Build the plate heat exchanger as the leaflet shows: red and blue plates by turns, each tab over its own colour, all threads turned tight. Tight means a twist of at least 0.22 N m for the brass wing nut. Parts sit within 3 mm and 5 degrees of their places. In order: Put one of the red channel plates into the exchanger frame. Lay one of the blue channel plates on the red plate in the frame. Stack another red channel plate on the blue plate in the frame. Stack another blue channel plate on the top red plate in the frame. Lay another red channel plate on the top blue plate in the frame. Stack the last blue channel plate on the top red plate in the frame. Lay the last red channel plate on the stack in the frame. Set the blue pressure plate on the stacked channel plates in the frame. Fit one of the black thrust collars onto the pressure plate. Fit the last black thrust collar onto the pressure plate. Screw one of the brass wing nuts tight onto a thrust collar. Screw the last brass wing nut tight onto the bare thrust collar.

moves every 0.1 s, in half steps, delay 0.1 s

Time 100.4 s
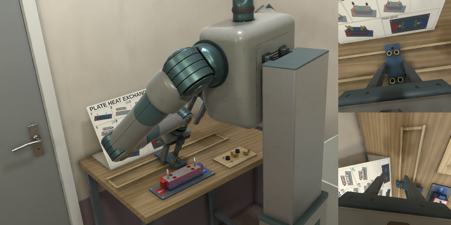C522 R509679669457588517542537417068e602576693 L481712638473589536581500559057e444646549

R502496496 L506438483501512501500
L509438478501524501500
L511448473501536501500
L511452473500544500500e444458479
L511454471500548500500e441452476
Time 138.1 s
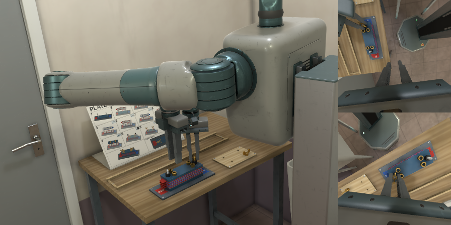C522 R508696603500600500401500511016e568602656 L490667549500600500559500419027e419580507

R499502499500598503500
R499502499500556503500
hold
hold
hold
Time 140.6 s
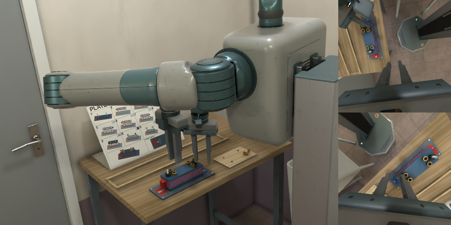C522 R515696596500600501403500525040e571605656 L490667549500600500559500419027e419580507

R466498516500474500500
R471498530500472500500
R482498539500472500500
R493498548501472501500
R499498551501472501500
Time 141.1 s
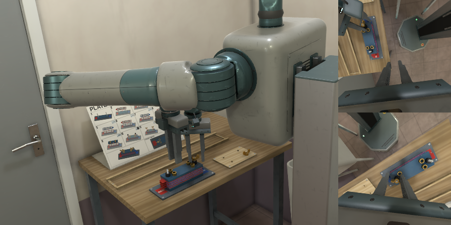C522 R510696600500600500400500505040e567602655 L490667549500600500559500419027e420580507

R506498552501474501500
R516498546500474500500
R527500535500474500500
R536498524500472500500
R538498505500472500500
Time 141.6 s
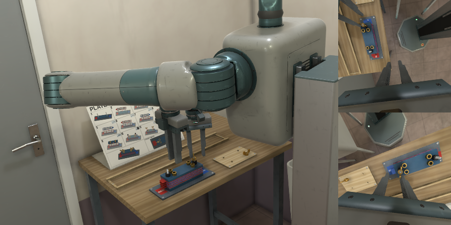C522 R511696609500600500401500488040e573598658 L490667549500600500559500419027e419580507

R536498491501472499500
R529500475501472499500e496492501
R523500467501472499500
R517500462500472500500
R512500458500472500500
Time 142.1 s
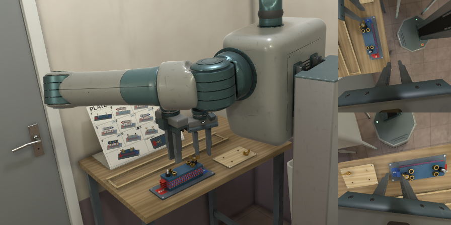C522 R518696607500600501406500467040e576596659 L490667549500600500559500419027e419580507

R500498462500472500500
R485498467500472500500
R471498478500472500500
R461498488500472500500
R459498500500472500500
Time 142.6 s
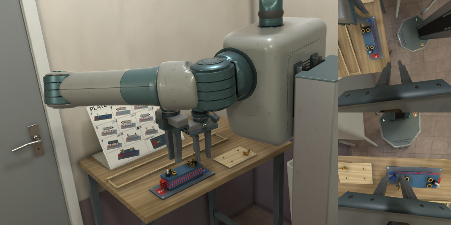C522 R516697601500600501414500449039e570596658 L490667549500600500559500419027e420580507

R459498517500474500500
R468498525500478500500
hold
hold
hold
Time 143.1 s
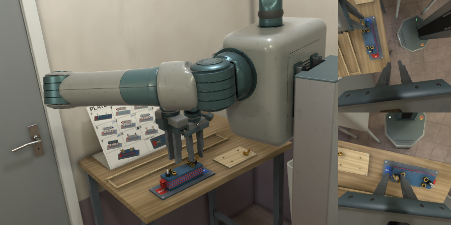C522 R509697604501600500423501436040e565594657 L490667549500600500559500419027e420580507

hold
hold
hold
R490498512500492500500
R481498524500482500500
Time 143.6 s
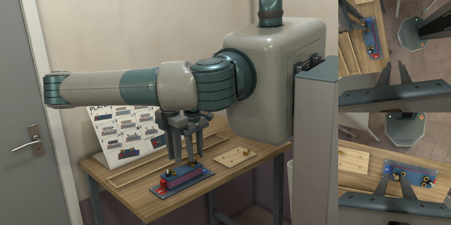C522 R509697604500600500423500436040e565594657 L490667549500600500559500419027e419580507

R481498538500476500500
R491498539500474500500
R506498538500472500500
R519498534501472501500
R529498522501472501500
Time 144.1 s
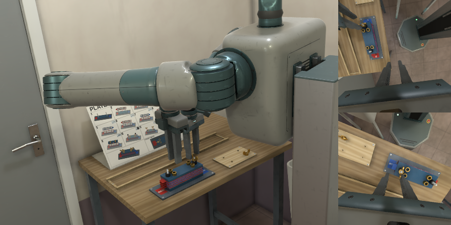C522 R507697611500600500436500423040e566591658 L490667549500600500559500419027e419580507

R535498508500472500500
R538500494501472499500e511486506
R537500484501472499500e507490504
R536500477501472499500
R530500471500472500500
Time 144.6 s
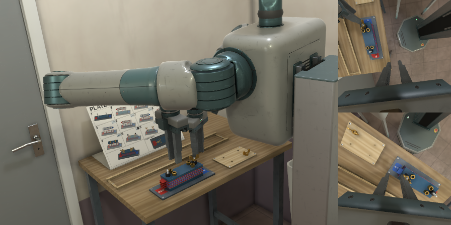C522 R513697613500600501452500412040e571589659 L490667549500600500559500419027e419580507

R515498466500472500500
R499498465500474500500
R484498463499472499500
R473498468499472499500
R461498479500472500500
